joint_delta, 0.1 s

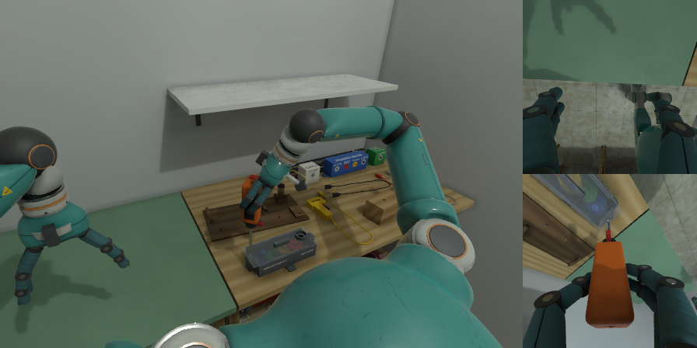R joints 143 66 -67 126 -78 76 139, 424 -9 230, 34 37 -86, -74 67 0, 35, tips 0 -26 145, 12 26 146, -12 26 146. L joints 155 112 -86 121 -60 112 -43, 361 361 221, 0 0 -100, 0 -100 0, 126, tips 0 75 145, 12 -74 147, -12 -74 147. Torso joints 292. Base. Camera -94 239 617, 78 -41 -48, -46 -89 2

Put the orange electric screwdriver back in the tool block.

R501499501499501501501485t500534484i500471489m500471489 B500500500
